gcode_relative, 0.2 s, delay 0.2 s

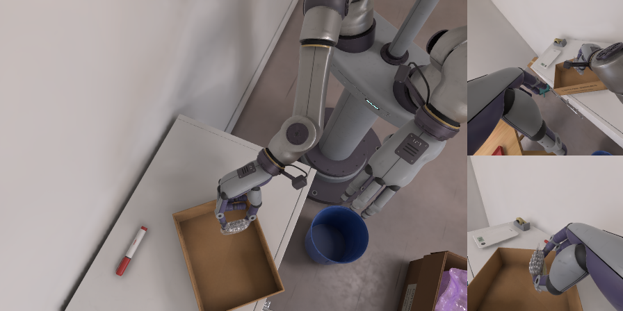R 738 138 167, 43 38 -82, 82 -54 18, 13, tips 17 26 137, 25 75 138, 6 35 97, -11 30 86. L 509 260 336, 0 0 -100, -99 -16 0, 106, tips 17 12 136, 28 -115 137, 6 -116 138, -18 -116 134. Camera 844 284 980, -23 -31 -92, -79 62 -1

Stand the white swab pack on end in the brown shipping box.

T1 G91 G1 X4.9 Y2.3 Z-5.1 A2.3 B-0.3 C-0.8 S11.3
